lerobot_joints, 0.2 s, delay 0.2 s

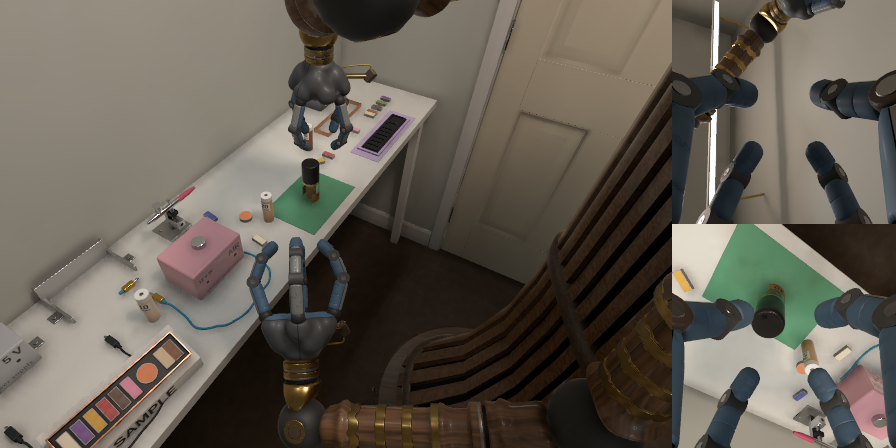R joints -47 91 114 126 104 70 43, 517 -311 1005, -1 0 -100, 56 83 -1, 74, tips 0 -47 179, 47 0 178, -1 47 179, -47 0 179. L joints -31 -8 30 81 131 -90 -108, 501 48 1007, 16 -80 57, 8 -57 -82, 65, tips 0 42 179, 42 0 179, 0 -42 179, -43 0 179. Torso joints 470. Base. Camera 395 495 1548, 6 -69 -72, -99 -12 3
{"right_j1.pos": -47.3, "right_j2.pos": 90.6, "right_j3.pos": 113.7, "right_j4.pos": 125.6, "right_j5.pos": 103.6, "right_j6.pos": 70.5, "right_j7.pos": 43.3, "right_grip.pos": 38, "right_thumb_x.pos": 0.0, "right_thumb_y.pos": -47.2, "right_thumb_z.pos": 178.9, "right_index_x.pos": 47.1, "right_index_y.pos": 0.4, "right_index_z.pos": 178.3, "right_middle_x.pos": -0.5, "right_middle_y.pos": 46.7, "right_middle_z.pos": 178.9, "right_ring_x.pos": -46.6, "right_ring_y.pos": -0.4, "right_ring_z.pos": 178.9, "left_j1.pos": -31.4, "left_j2.pos": -8.2, "left_j3.pos": 30.3, "left_j4.pos": 81.3, "left_j5.pos": 130.8, "left_j6.pos": -89.9, "left_j7.pos": -107.9, "left_grip.pos": 33, "left_thumb_x.pos": 0.0, "left_thumb_y.pos": 42.5, "left_thumb_z.pos": 179.1, "left_index_x.pos": 42.4, "left_index_y.pos": -0.5, "left_index_z.pos": 178.6, "left_middle_x.pos": -0.1, "left_middle_y.pos": -42.4, "left_middle_z.pos": 178.9, "left_ring_x.pos": -42.7, "left_ring_y.pos": 0.1, "left_ring_z.pos": 178.8, "t1.pos": 469.8, "forward.pos": 0.0, "left.pos": 0.0, "turn_left.pos": 0.0}

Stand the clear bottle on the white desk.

{"right_j1.pos": -50.6, "right_j2.pos": 93.4, "right_j3.pos": 110.6, "right_j4.pos": 130.5, "right_j5.pos": 100.4, "right_j6.pos": 72.4, "right_j7.pos": 42.9, "right_grip.pos": 38, "right_thumb_x.pos": 0.0, "right_thumb_y.pos": -47.2, "right_thumb_z.pos": 179.0, "right_index_x.pos": 46.8, "right_index_y.pos": 0.4, "right_index_z.pos": 178.3, "right_middle_x.pos": -0.5, "right_middle_y.pos": 46.9, "right_middle_z.pos": 178.8, "right_ring_x.pos": -46.9, "right_ring_y.pos": -0.4, "right_ring_z.pos": 179.0, "left_j1.pos": -31.4, "left_j2.pos": -8.1, "left_j3.pos": 30.3, "left_j4.pos": 81.2, "left_j5.pos": 130.6, "left_j6.pos": -89.9, "left_j7.pos": -107.9, "left_grip.pos": 33, "left_thumb_x.pos": 0.0, "left_thumb_y.pos": 43.3, "left_thumb_z.pos": 178.6, "left_index_x.pos": 42.8, "left_index_y.pos": -0.4, "left_index_z.pos": 178.6, "left_middle_x.pos": -0.8, "left_middle_y.pos": -42.7, "left_middle_z.pos": 179.0, "left_ring_x.pos": -43.5, "left_ring_y.pos": -0.1, "left_ring_z.pos": 178.9, "t1.pos": 470.1, "forward.pos": 0.0, "left.pos": 0.2, "turn_left.pos": 0.0}
